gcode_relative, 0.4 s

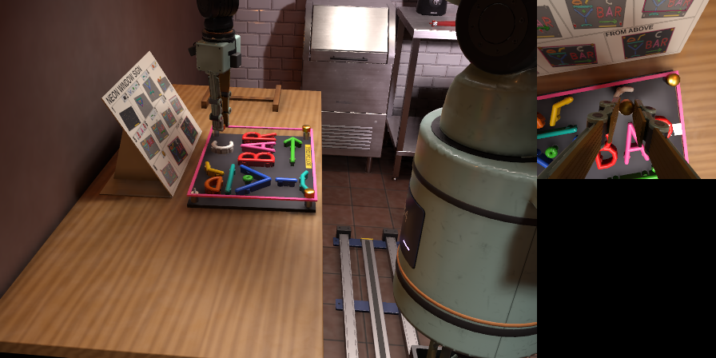R 576 -626 107, 0 -2 -100, -28 -96 1, 25. Base. Camera 330 779 694, 6 -87 -48, -100 -8 2

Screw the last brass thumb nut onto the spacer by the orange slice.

G91 G1 X4.5 Y72.5 Z-0.5 A-0.3 B0.2 C33.8 S14.2
